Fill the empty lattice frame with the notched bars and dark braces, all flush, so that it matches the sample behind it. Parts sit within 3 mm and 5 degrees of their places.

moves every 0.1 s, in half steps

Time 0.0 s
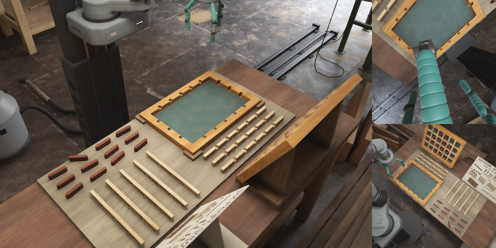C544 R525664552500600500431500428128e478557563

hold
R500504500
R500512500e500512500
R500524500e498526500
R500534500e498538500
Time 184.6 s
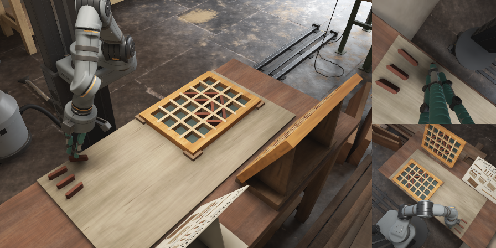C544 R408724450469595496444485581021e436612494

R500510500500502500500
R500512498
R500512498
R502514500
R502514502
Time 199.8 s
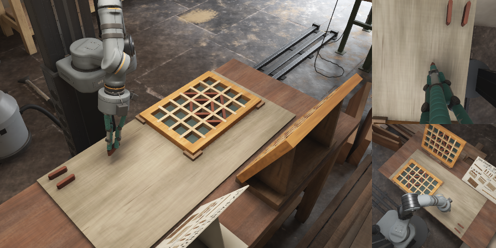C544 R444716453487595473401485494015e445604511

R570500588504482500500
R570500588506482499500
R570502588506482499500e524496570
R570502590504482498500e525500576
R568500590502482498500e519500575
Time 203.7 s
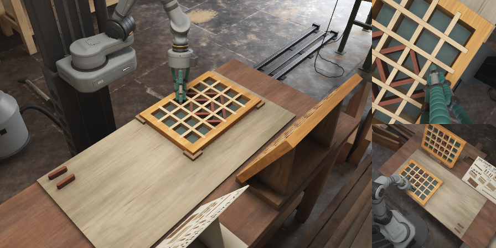C544 R500726527500595469414484451015e468608562

R498508500
hold
hold
R500500502500500500514
R500500502500500500506
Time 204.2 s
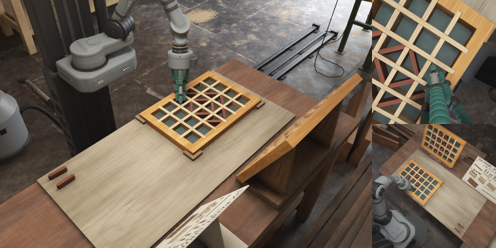C544 R500727527501595469414485451015e468608562

hold
hold
hold
hold
R500492498
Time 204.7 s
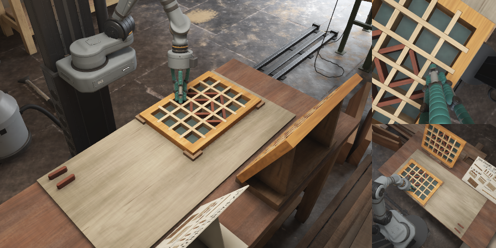C544 R500726527501595469414484451021e468608562

R498482496
R489474487500502500500
R473474472500504500500
R455480452500508500500
R442488435500512500500
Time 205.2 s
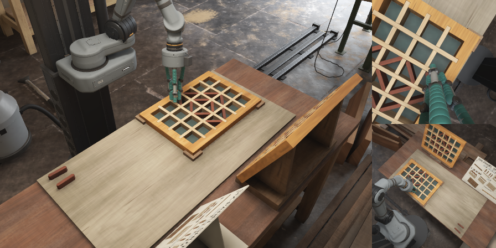C544 R495721521500595469413485454021e462605560

R435496426500514500500
R431498424500514500500e477500466
R429500422498516502500e478506474
R427498424498518502500e481504468
R427498424498518500500
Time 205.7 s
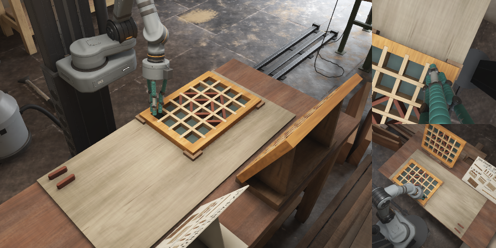C544 R474720499495595470406485468021e456604551

R428500418498520500500
R428500420498520502500
R429498422498520502500
R427498422498520500500
R427498422498520500500
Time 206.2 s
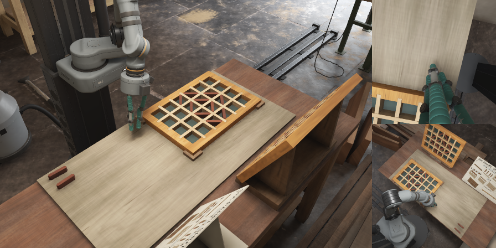C544 R455720478490595471402485486021e452605536

R426498420498520502500
R429500422500520502500
R429500422500520500500
R426498420498520500500
R427498422498518500500
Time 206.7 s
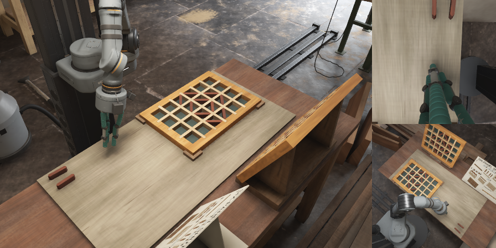C544 R435720456484595474401485504021e446607517

R427500424498518500500
R427500422498518500500
R429500422498516502500
R429500424498516502500
R429502426498514500500
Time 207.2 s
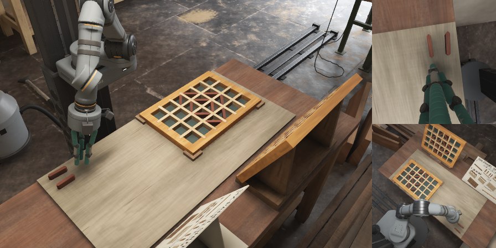C544 R416721436480595476403484520021e438612499

R436504434498512500500
R447506443498508500500
R462510457498506500500
R475512472
R487512487
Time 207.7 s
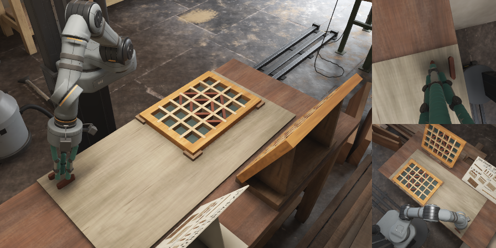C544 R405723424479595478405485526021e430617486

R495508494
hold
hold
hold
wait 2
R500508500
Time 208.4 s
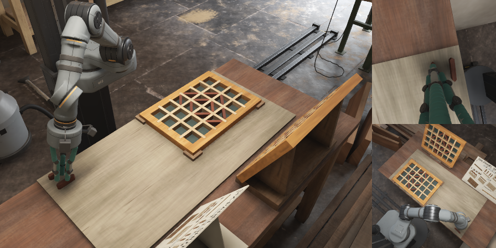C544 R405724423479595477405485526021e430617485

R498518498500502500500
R498522498
R500518500
R500510500
hold
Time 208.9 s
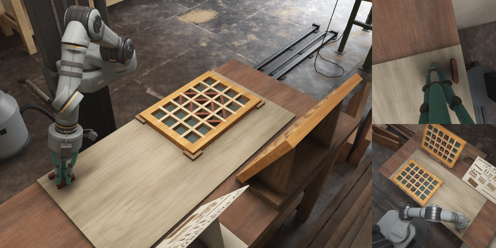C544 R404728423478595477405485526021e429620483

hold
R500500500500500500488
hold
hold
hold
